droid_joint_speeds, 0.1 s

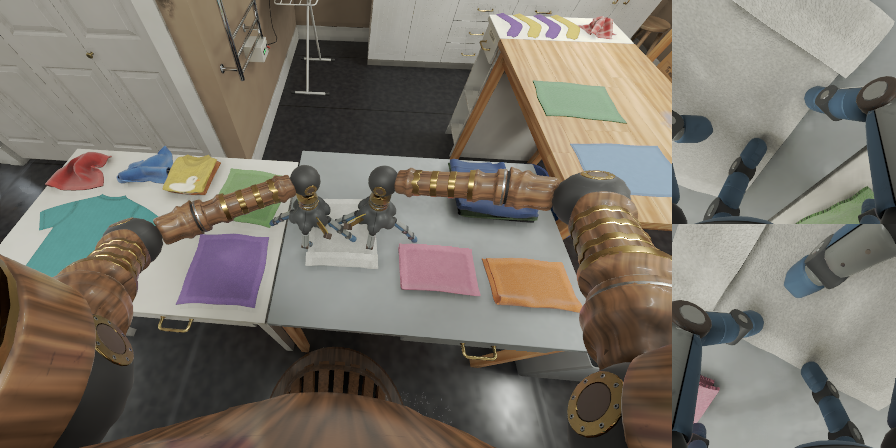R joints 33 71 -114 99 66 -71 81, 599 -76 824, 0 1 -100, 99 -13 0, 60, tips 0 -40 179, 143 0 160, 0 39 179, -146 0 157. L joints 48 52 -101 103 50 -89 52, 584 130 823, 0 0 -100, -99 13 0, 60, tips 0 40 179, 145 0 159, 0 -40 179, -146 0 157. Torso joints 443. Base. Head 5 58. Camera 106 6 1673, 52 5 -85, 9 -100 0

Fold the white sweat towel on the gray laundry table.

[-0.01, -0.02, -0.01, -0.03, -0.02, 0.02, -0.01, 0.70, 0.000, 0.000, 0.000, 0.000, 0.000, 0.000, 0.000, 0.000, 0.000, 0.000, 0.000, 0.000, 0.00, 0.00, 0.00, -0.01, -0.01, 0.01, 0.00, 0.69, 0.000, 0.000, 0.000, 0.000, 0.000, 0.000, 0.000, 0.000, 0.000, 0.000, 0.000, 0.000, 0.000, 0.000, 0.000, 0.00, 0.00, 0.00]
